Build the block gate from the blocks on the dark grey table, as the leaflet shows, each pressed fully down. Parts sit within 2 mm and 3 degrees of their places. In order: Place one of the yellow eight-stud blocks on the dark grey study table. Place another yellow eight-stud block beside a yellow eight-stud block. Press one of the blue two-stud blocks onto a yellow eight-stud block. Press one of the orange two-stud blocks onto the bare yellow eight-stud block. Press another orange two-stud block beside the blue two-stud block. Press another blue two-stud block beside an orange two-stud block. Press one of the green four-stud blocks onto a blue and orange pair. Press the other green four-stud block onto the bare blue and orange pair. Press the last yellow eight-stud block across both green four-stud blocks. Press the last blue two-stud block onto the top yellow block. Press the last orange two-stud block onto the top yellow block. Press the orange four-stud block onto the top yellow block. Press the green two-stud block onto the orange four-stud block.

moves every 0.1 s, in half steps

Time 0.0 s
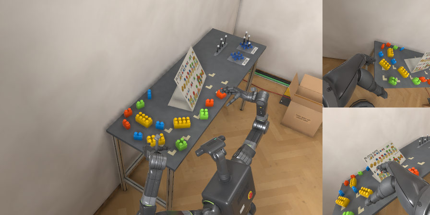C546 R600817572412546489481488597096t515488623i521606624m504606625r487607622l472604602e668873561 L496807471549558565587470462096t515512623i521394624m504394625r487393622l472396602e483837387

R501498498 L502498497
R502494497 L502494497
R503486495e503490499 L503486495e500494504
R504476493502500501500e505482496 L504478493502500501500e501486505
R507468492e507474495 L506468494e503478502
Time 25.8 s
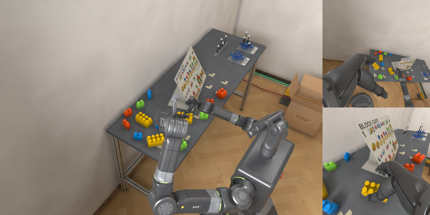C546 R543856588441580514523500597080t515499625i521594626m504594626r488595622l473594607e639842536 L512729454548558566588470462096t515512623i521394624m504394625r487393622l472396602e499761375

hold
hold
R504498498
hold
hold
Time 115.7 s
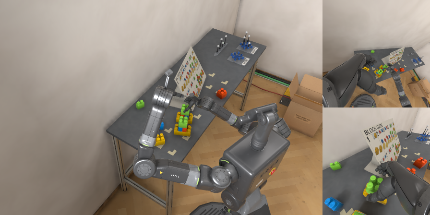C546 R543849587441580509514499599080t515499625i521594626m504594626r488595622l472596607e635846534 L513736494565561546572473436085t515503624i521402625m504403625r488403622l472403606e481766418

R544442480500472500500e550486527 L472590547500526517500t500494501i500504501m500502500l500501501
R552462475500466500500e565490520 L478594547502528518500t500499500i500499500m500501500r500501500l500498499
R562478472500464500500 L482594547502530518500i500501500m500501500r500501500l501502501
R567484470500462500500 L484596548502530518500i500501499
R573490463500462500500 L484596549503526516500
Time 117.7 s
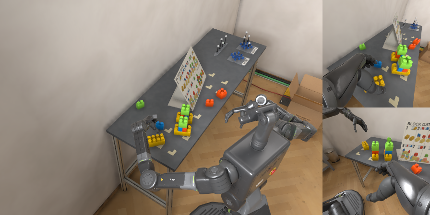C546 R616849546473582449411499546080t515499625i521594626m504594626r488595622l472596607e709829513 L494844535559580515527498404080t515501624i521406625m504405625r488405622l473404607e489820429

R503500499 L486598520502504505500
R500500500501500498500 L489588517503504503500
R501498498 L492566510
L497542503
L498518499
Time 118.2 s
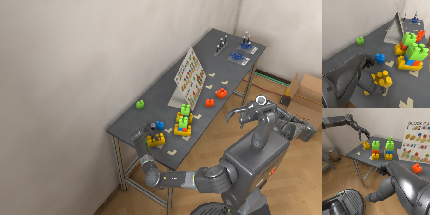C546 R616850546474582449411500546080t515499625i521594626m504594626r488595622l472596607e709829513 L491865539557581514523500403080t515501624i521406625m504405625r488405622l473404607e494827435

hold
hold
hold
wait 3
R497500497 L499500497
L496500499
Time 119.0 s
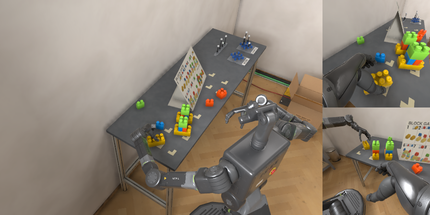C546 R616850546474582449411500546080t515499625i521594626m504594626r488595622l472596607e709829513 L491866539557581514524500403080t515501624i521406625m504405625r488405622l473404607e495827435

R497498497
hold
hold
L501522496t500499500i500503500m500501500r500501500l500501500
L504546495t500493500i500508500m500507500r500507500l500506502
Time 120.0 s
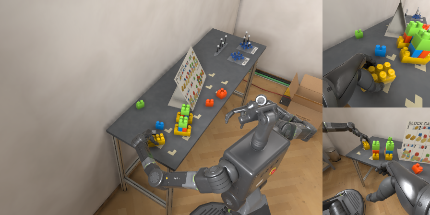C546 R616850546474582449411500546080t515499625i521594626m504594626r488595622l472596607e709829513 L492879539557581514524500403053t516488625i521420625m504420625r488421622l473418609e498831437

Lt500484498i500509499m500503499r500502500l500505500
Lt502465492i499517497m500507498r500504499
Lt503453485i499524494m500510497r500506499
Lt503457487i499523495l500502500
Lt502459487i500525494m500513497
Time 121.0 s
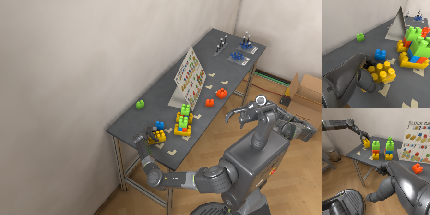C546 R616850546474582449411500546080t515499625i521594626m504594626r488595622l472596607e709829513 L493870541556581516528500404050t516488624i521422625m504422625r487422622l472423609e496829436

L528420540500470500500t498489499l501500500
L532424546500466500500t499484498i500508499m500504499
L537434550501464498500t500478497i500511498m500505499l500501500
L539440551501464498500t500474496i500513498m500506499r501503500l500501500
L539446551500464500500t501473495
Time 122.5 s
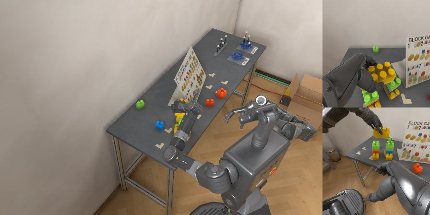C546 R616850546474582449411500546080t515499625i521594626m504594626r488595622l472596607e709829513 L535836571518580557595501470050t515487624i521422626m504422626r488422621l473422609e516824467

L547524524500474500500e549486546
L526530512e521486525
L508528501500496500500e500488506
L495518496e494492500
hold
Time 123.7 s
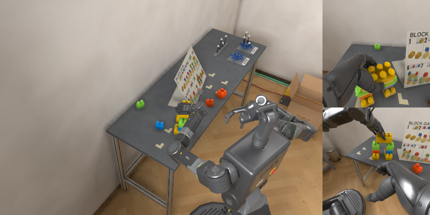C546 R616850546474582449411500546080t515499625i521594626m504594626r488595622l472596607e709829513 L540842574512581558598501478050t515487624i521422626m504422626r488422621l473422609e521821472

hold
L497500497e496494500
L495502496502498501500e492492499
L495504496e491490501
L497506497e494492500
L498510499e498498499
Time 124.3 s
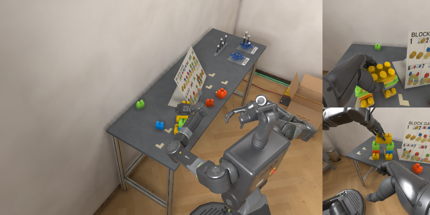C546 R616850546474582449411500546080t515499625i521594626m504594626r488595622l472596607e709829513 L539843573511580559598501479050t515487624i521422626m504422626r488422621l473422609e519820472

L498512499e503502499
L499514497t501477496l499501500e503506499
L499514497
L499514497
L499508497
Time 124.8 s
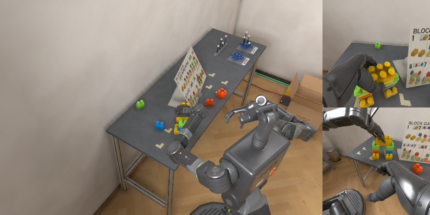C546 R616850546474582449411500546080t515499625i521594626m504594626r488595622l472596607e709829513 L539847574511580559598501479050t516487624i521422626m504422626r488422621l472423609e519821472

L499504497
L499502497
Ll501502500
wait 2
L499500497t500488499i500506499m500503499r500501500l500501500
L499498497t499500500i500500501m500501500r500499500l499500500
Lt500501500i500499500m500499500l500499500
Lt500501500i500499500m500498500r500498500l500498500
Lt500501500i500498500m500497500r500497500l500497500
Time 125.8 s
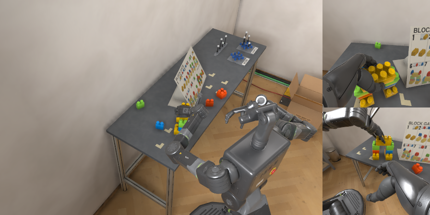C546 R616850546474582449411500546080t515499625i521594626m504594626r488595622l472596607e709829513 L539848573511580559598501479054t517490625i521420626m504420626r488420621l472421609e519821472

Lt500502500i500497500m500497500r500497500l500496500
Lt499507500i500491500m500492500r500491500l500488500
Lt499512500i500487500m500487500r500487500l500487499
Lt499509500r500488500
Ll500494498
L499494497
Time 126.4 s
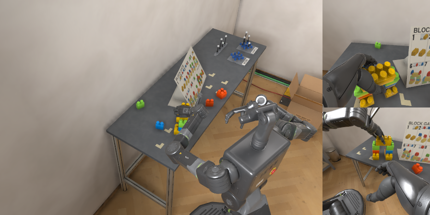C546 R616850546474582449411500546080t515499625i521594626m504594626r488595622l472596607e709829513 L539848573511580559598501479079t515501625i521406626m504406626r488406622l472407608e519821472

L499472497
L499442497
L485424494e485464507
L467424492501502498500e471462498
L438450483501504498500e457476478
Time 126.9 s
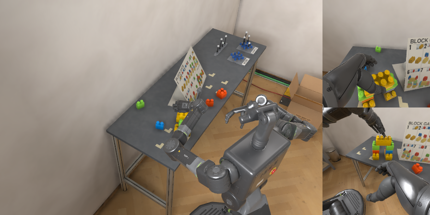C546 R616850546474582449411500546080t515499625i521594626m504594626r488595622l472596607e709829513 L536834573512580559598501479079t515501625i521406626m504406626r488405621l472405607e516815472

L417482477503504499500e452494463
L406514478e454508453
L411540482501504498500e464518452
L418556491e475520459
L422564498502504501500e484520468
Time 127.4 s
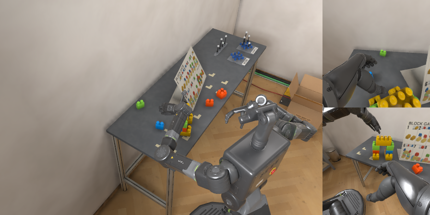C546 R616850546474582449411500546080t515499625i521594626m504594626r488595622l472596607e709829513 L513839569515579559597500476079t515501625i521406626m504406626r488405621l472405607e505817461

L430572499e491524473
L437580496503502499500e496526475
L453578493e503526482
L464574493e507526488
L481558495
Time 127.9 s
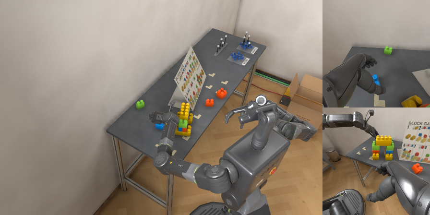C546 R616850546474582449411500546080t515499625i521594626m504594626r488595622l472596607e709829513 L499860570517579559596500474079t515501625i521406626m504406626r488405621l472405607e504823456

L494536498
L501516498
L501506498
hold
hold
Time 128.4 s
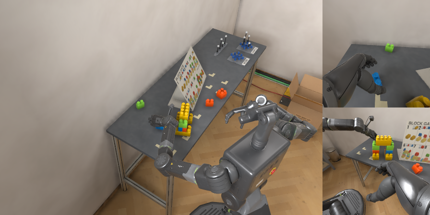C546 R616850546474582449411500546080t515499625i521594626m504594626r488595622l472596607e709829513 L498865570516579560597500474079t515501625i521406626m504406626r488405621l472405607e505826455

hold
L499522497t500496500i500502500m500504500r500505500l500504502
L501548498t500491500i500507500m500510500r500510500l500510502
L501562496t500489500i500509500m500512500r500512500l500512502
L501554498t500489500i500509500m500512500r500512500
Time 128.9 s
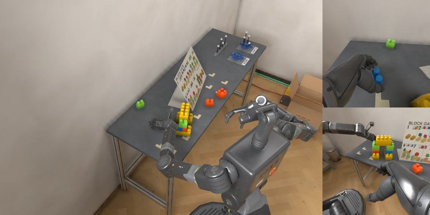C546 R616850546474582449411500546080t515499625i521594626m504594626r488595622l472596607e709829513 L498875570516579559597500474061t515492625i521414626m504416626r488416621l473416609e508829456

L499536497t500490500i500509500m500505500r500505500l500504500
L499516497t500497500i500509500m500505500r500505500l500504500e503500503
L499504497500500500500t499503500i500504500m500501500r500503500
Lt500493499i500503499m500503499r500505500l500504500
L499500497t501472495i499510498m500506498
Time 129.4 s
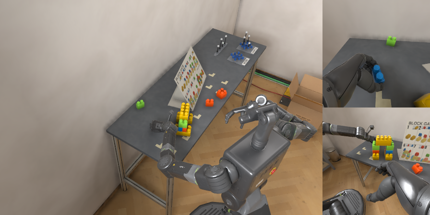C546 R616850546474582449411500546080t515499625i521594626m504594626r488595622l472596607e709829513 L498879570516579559596500474052t515488624i521421626m504421625r488424622l473422609e509830456

Lt503456488i499519496m500511497
Lt504456486i499523495m500513497
Li500525494m501517496r500506499l500501500
L499496497t503465490i500522496m501515497r500505499l500503500
L499482497t502470493i500519497m501512498
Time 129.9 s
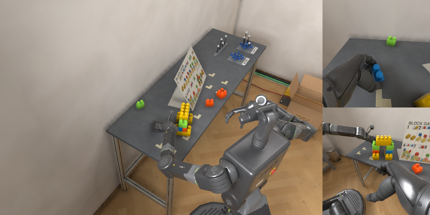C546 R616850546474582449411500546080t515499625i521594626m504594626r488595622l472596607e709829513 L498878569516579559597500474049t517485625i521420625m504421625r488425622l473425609e509830456

L501460498t500476495i499515498m500510498r500503499
L510434495t499483497i500511499m500508499r500502500
L523418489t499488498i500509499m500506499
L535408485500500500500t498490498i500507499r500501500e477474493
L539406481t499488499m500507499e477472498
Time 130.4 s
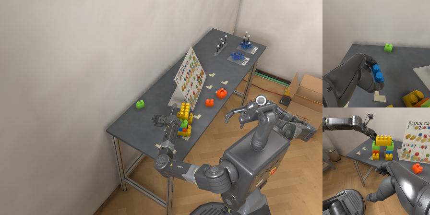C546 R616850546474582449411500546080t515499625i521594626m504594626r488595622l472596607e709829513 L503859567516579560597500474050t515487624i521421625m504421626r487426622l473426609e505826454

L544406480500498500500t500482498i500510499m500508499r500502500e483472504
L546408481t502473495i500513498m500510498r500503499e488474508
L548408480t502471494i500514498e493474512
L551410478500498500500r500504499l500501500e496474516
L558414477t501473495r500503500e500472522
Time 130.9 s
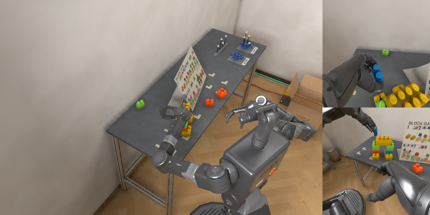C546 R616850546474582449411500546080t515499625i521594626m504594626r488595622l472596607e709829513 L516836562514579560597501476049t516486624i521421625m504421626r487426621l473426609e502819456

L566420473500496500500t501475495i499513498
L573440472500496500500t501476496
L576466473500496500500t501478496i499511499m501509498
L568504478500496500500t501479497i500511499
L550540487r501503499e520522510
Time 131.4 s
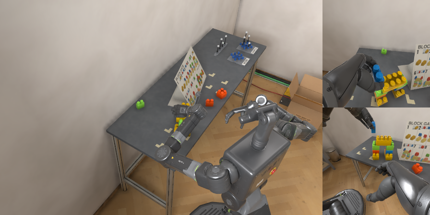C546 R616850546474582449411500546080t515499625i521594626m504594626r488595622l472596607e709829513 L534828555512579561598501480050t516487624i521421626m504421626r487427622l473427609e506817462

L526562493t500480497m500508498e513528494
L506564496i500510499e507530486
L499552497e505524487
L499536497t500480497r500502500
L499516497
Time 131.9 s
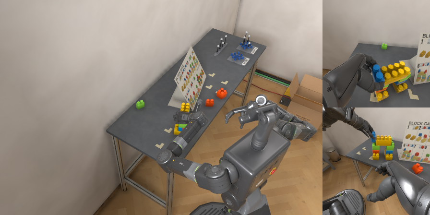C546 R616850546474582449411500546080t515499625i521594626m504594626r488595622l472596607e709829513 L536841554512579561598501480050t516487624i521421626m504422626r488427622l473427609e508824460

hold
hold
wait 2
L500500504499500502500
L499504508498502506500
L500506506
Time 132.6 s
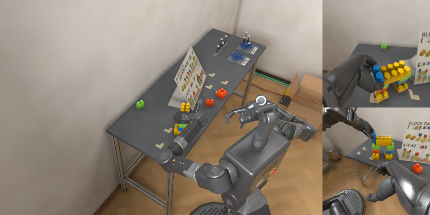C546 R616850546474582449411500546080t515499625i521594626m504594626r488595622l472596607e709829513 L536842556510580560598503479050t516487624i521421626m504422626r488427622l473427609e508824461

L499508502
L498510499
L499512497
L499514497
L499516497
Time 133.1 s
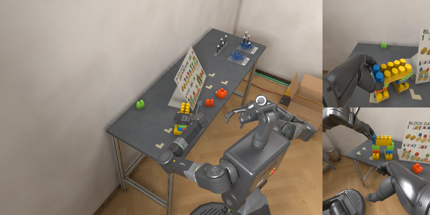C546 R616850546474582449411500546080t515499625i521594626m504594626r488595622l472596607e709829513 L536846556510580560598503479050t516487624i521421626m504422626r488427622l473427609e509825460

L498514499
L498510499
L499506497
hold
Lt499479497r500503499
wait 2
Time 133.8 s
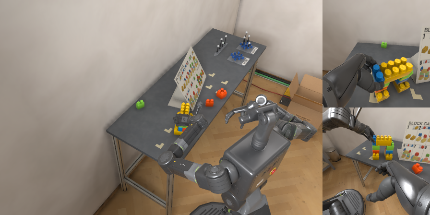C546 R616850546474582449411500546080t515499625i521594626m504594626r488595622l472596607e709829513 L536848556511579560598503479050t517487625i521421626m504422626r487427622l473427609e509827459

L499500497t499489499i500505499m500504499r500502500
L499498497t500501500i500501500m500500501r500500501
Li500499500m500499500r500499500l500499500
Lt500501500i500498500m500498500r500498500l500498500
Lt500501500i500498500m500498499r500497500l500497500
Lt500502500i500497500m500497500r500496500l500496500
Lt499507500i500493500m500492500r500487500l500487500
L498498499t499512500i500488500m500488500r500483500l500484499
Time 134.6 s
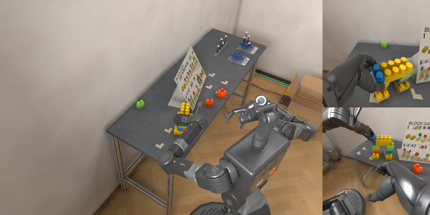C546 R616850546474582449411500546080t515499625i521594626m504594626r488595622l472596607e709829513 L536848556510580560598503479059t517491625i521416626m504416626r487421622l473420610e509827459

Lt499510500m500489500r500484499l500487498
Ll500494498
L499494497l499496498
L499468497e495482509
L499438497e492468516
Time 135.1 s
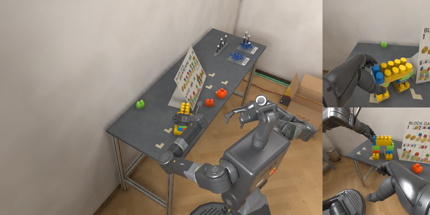C546 R616850546474582449411500546080t515499625i521594626m504594626r488595622l472596607e709829513 L536845556511580560598503479080t515501625i521406626m504406626r487405621l473408608e509825460

L491418496500496500500e492462521
L481416495500492500500e492460521
L462420492500488500500
L445428488500484500500
L428440482500484500500
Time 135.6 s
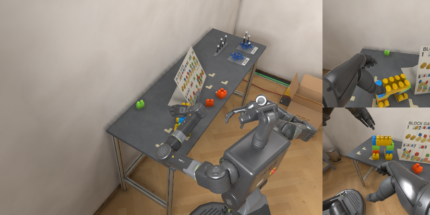C546 R616850546474582449411500546080t515499625i521594626m504594626r488595622l472596607e709829513 L528825555505580560599503487080t516501625i521406626m504406626r487405621l473408608e506816464

L417448477500488500500
L414458474500490500500e464472471
L412462471500488500500e465474468
L415468466500486500500e467480464
L419472459500486500500
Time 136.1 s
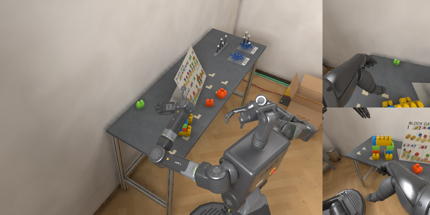C546 R616850546474582449411500546080t515499625i521594626m504594626r488595622l472596607e709829513 L506814549499580560600503498080t516501625i521406626m504406626r487405621l473408608e497809456

L421468453500484500500
L428462452500482500500
L443462459500482500500
L459466472500488500500
L478480485500494500500
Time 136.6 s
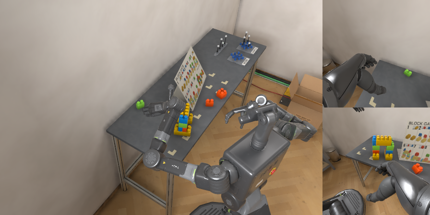C546 R616850546474582449411500546080t515499625i521594626m504594626r488595622l472596607e709829513 L489805539491580560599503512080t516501625i521406626m504406626r487405621l473408608e491805449

hold
L497498497
hold
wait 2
B502498500
B507494501
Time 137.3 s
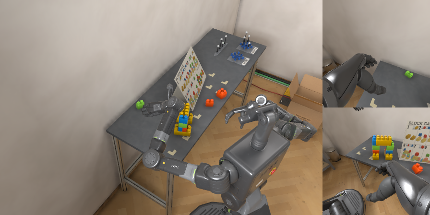C546 R616850546474582449411500546080t515499625i521594626m504594626r488595622l472596607e709829513 L488805539490580560599503513080t516501625i521406626m504406626r487405621l473408608e491805449

B514487502
B522479503
B529473504
B536467506
B542462507
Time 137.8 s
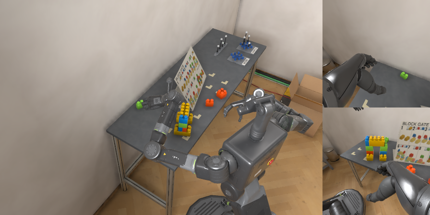C546 R615850562474582449410500544080t515499625i521594626m504594626r488595622l472596607e709829532 L488804553489580560599503514080t516501625i521406626m504406626r487405621l473408608e492805465

B545458507
B548455507
B551453508
B552452508
B551453507
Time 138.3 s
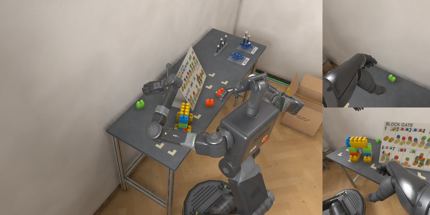C546 R615850598476582448409500542080t515499625i521594626m504594626r488595622l472596607e709829569 L487805586488580559599503517080t516501625i521406626m504406626r487405621l473408608e494805496

B550454507
B547457507
L499498493 B543460507
B538465506
B532471505
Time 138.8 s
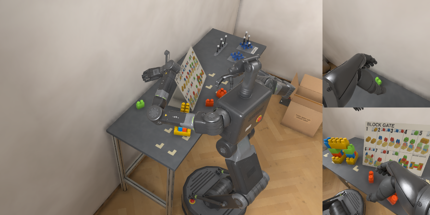C546 R612850631477582447408500540080t515499625i521594626m504594626r488595622l472596607e708829604 L485805616486580559598503519080t516501625i521406626m504406626r487405621l473408608e494805526

B525477504
B517484503
B510491502
hold
hold
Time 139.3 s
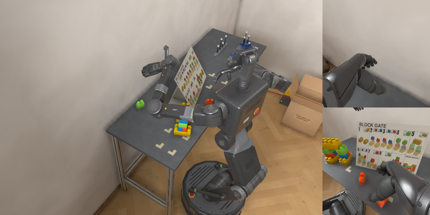C546 R611850642478582447408500539080t515499625i521594626m504594626r488595622l472596607e707829616 L484805625486580559598503520080t516501625i521406626m504406626r487405621l473408608e494805535

hold
hold
hold
hold
hold
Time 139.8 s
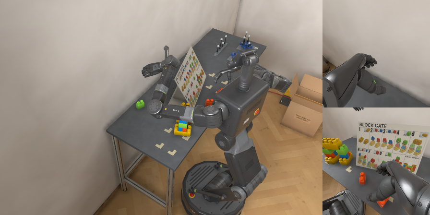C546 R611850642478582447408500539080t515499625i521594626m504594626r488595622l472596607e707829616 L484805625486580559598503520080t516501625i521406626m504406626r487405621l473408608e494805536

hold
hold
R485504484500494500500
R468510470503486499500
R447514458504476500500
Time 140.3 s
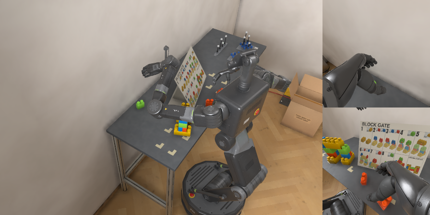C546 R608851639480582447406500534080t515499625i521594626m504594626r488595622l472596607e706829618 L484805625486580559598503520080t516501625i521406626m504406626r487405621l473408608e494805536

R436516448505472498500
R431520444505470498500
R434522443504470500500
R449532454504474502500 L501498498
R467542467502482501500
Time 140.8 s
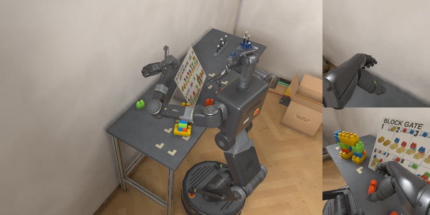C546 R592858626496584447400500508080t515499625i521594626m504594626r488595622l472596607e691834629 L484805625486580559598503520080t516501625i521406626m504406626r487405621l473408608e494805536

R484540482502490501500
R495530491
R500516496
hold
hold
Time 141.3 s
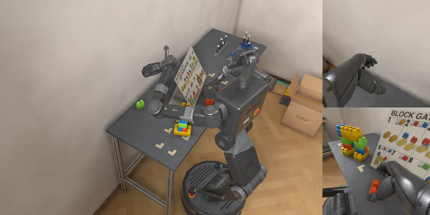C546 R590865624498585447400500504080t515499625i521594626m504594626r488595622l472596607e689837628 L484805625486580559598503520080t516501625i521406626m504406626r487405621l473408608e494805536

hold
hold
R500524500500502500500t500505500i500496500m500495500r500494500l500496502
R499548502t500510500i500491500m500489500r500489500l500490503
R500558500t500511500i500490500m500488500r500488500l500489502
R500554500t500511500i500490500m500488500r500488500l500489501
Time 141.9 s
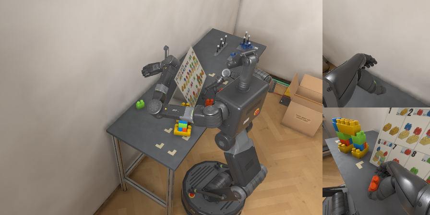C546 R590875625497585447400500505060t515509625i521585626m504583626r488583622l472585609e688840625 L484805625486580559598503520080t516501625i521406626m504406626r487405621l473408608e494805536

R501538498501500498500t500510500i500490500m500495500r500495500l500496500
R499518497t500503500i500496500m500495500r500495500l500495500
Rt499499500i500500499m500499500r500497500l500496500
Rt500516498i499492499m500494499r500495500l500495500
R501498498t502535492i499483497m501491498r500497500
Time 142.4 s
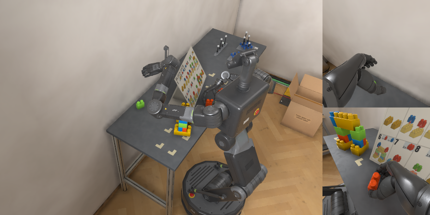C546 R590879625498585447400501505051t515513625i521579625m504579626r488575622l472577609e688841624 L484805625486580559598503520080t516501625i521406626m504406626r487405621l473408608e494805536

Rt504546485i499476495m501487496
Rt503542487
Rt503538488m500484496r500497500l500496500
R501496498t502531492i499480496m500485497
R501480498t502524495i500484498m500489498r500497500
R497462497t501517497i500487498m500491498
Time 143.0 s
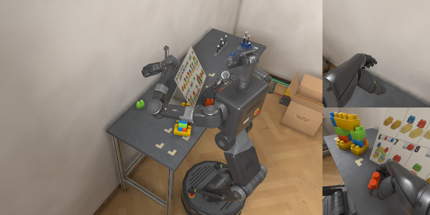C546 R591877625498585447400501505050t516515624i521579625m504580626r488572622l472573609e688841624 L484805625486580559598503520080t516501625i521406626m504406626r487405621l473408608e494805536

R485440489t500513498i500490499m500492499e490496513
R473426481500502500500t500509499i500492499m500493499
R462418473500504500500
R454416470t500515498i500490499m501493498
R452416467500504500500t501522496i500488498m501492498
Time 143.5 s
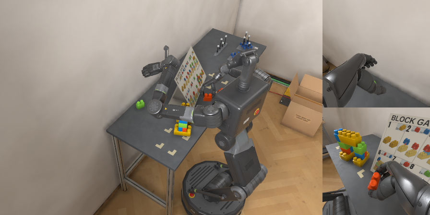C546 R583859620497585447400501507051t515513624i521578625m504578626r488571622l472573609e681840630 L484805625486580559598503520080t516501625i521406626m504406626r487405621l473408608e494805536

R451420462t501524496i499487498m500491498
R449426454499504502500t501525496
R448430450501504503500t501524496
R447436443500504500500t501523496i500487498
R444442439500504500500
